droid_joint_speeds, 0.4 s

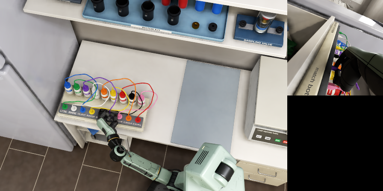R joints -69 7 101 -68 -52 -10, 475 459 831, 94 -24 -25, 29 94 19, 0, tips 15 46 125, 24 69 131, 8 54 78, -13 51 69. Torso joints 499. Base. Camera -177 210 2530, 41 4 -91, 6 -100 -2

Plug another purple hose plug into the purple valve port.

[-0.04, 0.01, 0.06, 0.03, -0.06, -0.07, 0.88, 0.005, -0.049, 0.015, -0.007, 0.050, 0.014, 0.000, 0.000, 0.017, 0.000, -0.005, 0.019, 0.001, 0.000, 0.000, 0.000]
